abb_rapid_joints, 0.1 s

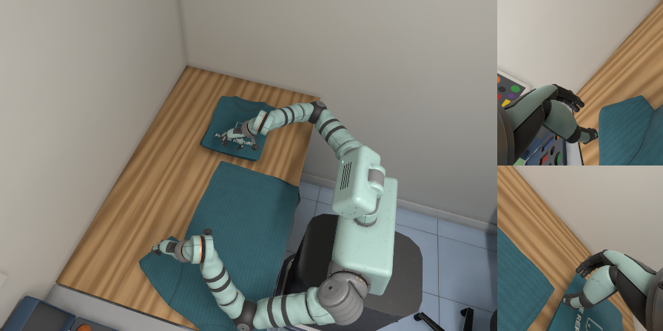R joints 64 68 -31 114 87 -103 84, 571 -253 969, 7 0 -100, 100 0 7, 44, tips 13 11 105, 18 67 105, 3 68 105. L joints 58 26 -1 103 60 -126 64, 631 227 966, 17 4 -99, -99 -2 -17, 44, tips 13 -11 105, 18 -68 105, 4 -68 105. Torso joints 169. Base. Camera 326 529 2061, 12 -54 -83, -96 -29 5
T_ROB_R: MoveAbsJ [64.2,68.3,-30.7,114.3,87.4,-102.5,83.5], vmax, fine, tool0;
T_ROB_R: g_MoveTo 43.6;
T_ROB_R: Set_thumb [12.8,11.4,104.5];
T_ROB_R: Set_index [17.8,67.2,105.5];
T_ROB_R: Set_middle [3.4,68.1,105.5];
T_ROB_L: MoveAbsJ [58.5,26.5,-1.4,103.4,60.1,-125.8,63.9], vmax, fine, tool0;
T_ROB_L: g_MoveTo 44.0;
T_ROB_L: Set_thumb [12.6,-11.2,104.6];
T_ROB_L: Set_index [17.9,-67.7,105.4];
T_ROB_L: Set_middle [3.7,-68.0,105.3];
Set_torso [168.5];
Set_base [0.0,0.0,0.0];

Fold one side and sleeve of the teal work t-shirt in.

T_ROB_R: MoveAbsJ [67.0,71.4,-30.7,116.7,89.8,-103.0,85.5], vmax, fine, tool0;
T_ROB_R: g_MoveTo 43.9;
T_ROB_R: Set_thumb [12.7,11.2,103.7];
T_ROB_R: Set_index [17.8,67.1,106.2];
T_ROB_R: Set_middle [3.4,67.9,105.4];
T_ROB_L: MoveAbsJ [60.7,26.0,0.4,106.1,62.7,-131.2,66.3], vmax, fine, tool0;
T_ROB_L: g_MoveTo 44.5;
T_ROB_L: Set_thumb [12.7,-10.4,104.3];
T_ROB_L: Set_index [17.9,-67.8,105.4];
T_ROB_L: Set_middle [3.7,-67.2,105.2];
Set_torso [143.5];
Set_base [-0.1,0.0,0.0];
